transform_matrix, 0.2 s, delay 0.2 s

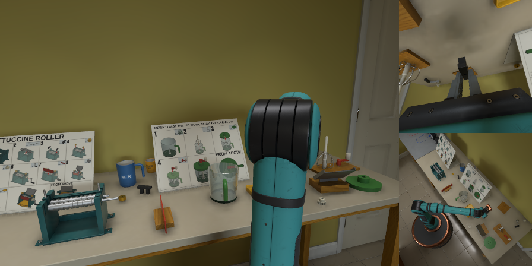R 513 -584 127, 54 -28 -80, 41 91 -4, 15. Base. Camera -181 274 472, 84 -49 -23, -51 -86 -3
matrix: -0.737 0.410 0.538 0.513 0.305 0.911 -0.277 -0.584 -0.604 -0.041 -0.796 0.127; gripper: 0.015
base: 0.000 0.000 0.000

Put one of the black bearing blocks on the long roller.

matrix: -0.725 0.412 0.553 0.524 0.269 0.907 -0.324 -0.487 -0.635 -0.086 -0.768 0.195; gripper: 0.000
